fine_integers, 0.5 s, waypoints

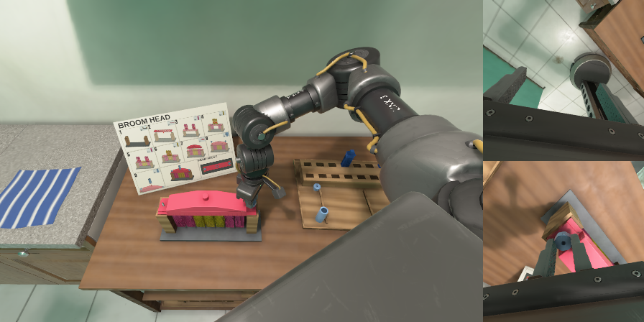R 416 -248 188, 0 0 -100, -51 86 0, 24. L 420 473 478, 0 0 -100, 0 -100 0, 110. Base. Head -30 50. Camera 117 -38 809, 56 -32 -77, -50 -87 0
41552,-24793,18797,-8346,30285,-43,2414,41966,47322,47829,31407,0,-6,11000,0,0,0,-5229,8721

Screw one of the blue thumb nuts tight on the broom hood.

41511,-24742,18716,-2758,31309,-27,3914,41906,47309,47829,31408,1,-3,11000,8,-10,8,-5221,8719
